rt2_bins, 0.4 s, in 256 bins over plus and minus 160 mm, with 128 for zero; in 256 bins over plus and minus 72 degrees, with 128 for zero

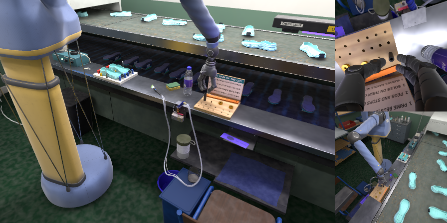R 352 -935 859, 4 4 -100, 57 82 6, 26, tips 0 -25 177, 15 24 178, -15 23 178. Base. Camera -1010 -1081 1562, 80 24 -55, 30 -95 1

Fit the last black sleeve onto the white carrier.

0 128 128 124 128 128 128 211 128 128 128 128 128 128 128 128 128 128 128 128
